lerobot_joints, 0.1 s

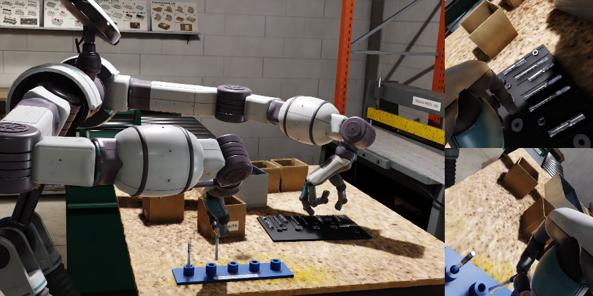R joints 82 88 -67 116 127 -70 -88, 498 -383 110, 16 11 -98, -24 97 7, 0, tips 24 47 132, 27 69 134, 9 56 79. L joints 108 4 -93 44 112 -102 -128, 815 -37 68, 17 2 -99, 97 18 17, 41, tips 22 -16 146, 22 -100 148, 9 -55 92. Torso joints 499. Base. Camera 481 -1726 615, 1 98 -21, 100 0 4
{"right_j1.pos": 82.4, "right_j2.pos": 87.8, "right_j3.pos": -66.6, "right_j4.pos": 115.8, "right_j5.pos": 126.6, "right_j6.pos": -69.7, "right_j7.pos": -87.9, "right_grip.pos": 0, "right_thumb_x.pos": 23.9, "right_thumb_y.pos": 46.5, "right_thumb_z.pos": 132.3, "right_index_x.pos": 27.5, "right_index_y.pos": 69.0, "right_index_z.pos": 134.1, "right_middle_x.pos": 8.8, "right_middle_y.pos": 55.8, "right_middle_z.pos": 79.0, "left_j1.pos": 107.7, "left_j2.pos": 4.2, "left_j3.pos": -93.4, "left_j4.pos": 43.8, "left_j5.pos": 112.1, "left_j6.pos": -102.5, "left_j7.pos": -128.3, "left_grip.pos": 35, "left_thumb_x.pos": 22.2, "left_thumb_y.pos": -15.8, "left_thumb_z.pos": 146.2, "left_index_x.pos": 21.6, "left_index_y.pos": -100.3, "left_index_z.pos": 147.8, "left_middle_x.pos": 8.8, "left_middle_y.pos": -54.8, "left_middle_z.pos": 92.4, "t1.pos": 498.9, "forward.pos": 0.0, "left.pos": 0.0, "turn_left.pos": 0.0}

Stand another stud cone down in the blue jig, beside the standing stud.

{"right_j1.pos": 82.4, "right_j2.pos": 87.8, "right_j3.pos": -66.6, "right_j4.pos": 115.8, "right_j5.pos": 126.6, "right_j6.pos": -69.8, "right_j7.pos": -87.8, "right_grip.pos": 0, "right_thumb_x.pos": 24.9, "right_thumb_y.pos": 52.6, "right_thumb_z.pos": 129.4, "right_index_x.pos": 28.5, "right_index_y.pos": 63.4, "right_index_z.pos": 131.5, "right_middle_x.pos": 8.8, "right_middle_y.pos": 55.9, "right_middle_z.pos": 79.0, "left_j1.pos": 107.3, "left_j2.pos": 4.2, "left_j3.pos": -93.8, "left_j4.pos": 43.9, "left_j5.pos": 111.8, "left_j6.pos": -101.8, "left_j7.pos": -128.2, "left_grip.pos": 35, "left_thumb_x.pos": 22.2, "left_thumb_y.pos": -15.8, "left_thumb_z.pos": 146.1, "left_index_x.pos": 21.6, "left_index_y.pos": -100.2, "left_index_z.pos": 147.7, "left_middle_x.pos": 8.8, "left_middle_y.pos": -54.5, "left_middle_z.pos": 91.8, "t1.pos": 498.6, "forward.pos": -0.1, "left.pos": 0.0, "turn_left.pos": 0.0}
